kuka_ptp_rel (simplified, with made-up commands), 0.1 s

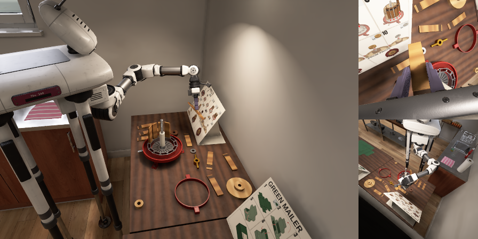R joints -40 98 85 89 60 85 -9, 754 -132 1037, -17 -37 -91, -62 -68 39, 32. Torso joints 670. Base. Camera -54 -949 1730, 52 64 -57, 78 -63 2

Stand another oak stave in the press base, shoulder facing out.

PTP_REL {A1 1.27, A2 0.63, A3 0.92, A4 -0.02, A5 -0.57, A6 1.31, A7 -1.53}
GRIP(0.0)
